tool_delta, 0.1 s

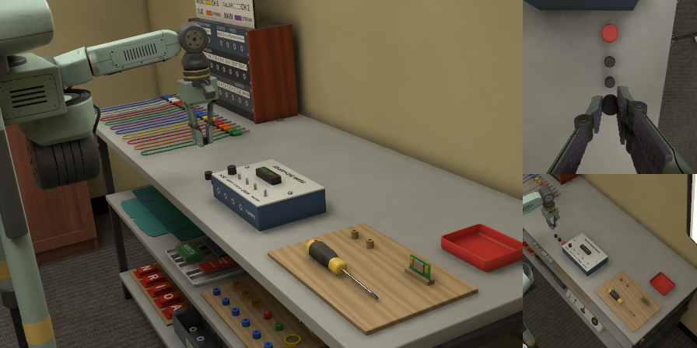R -182 467 1586, 0 100 -1, -89 -1 -45, 18. Base. Camera 576, -3 34 94, 100 8 0

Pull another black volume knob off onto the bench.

R469499530500499500492
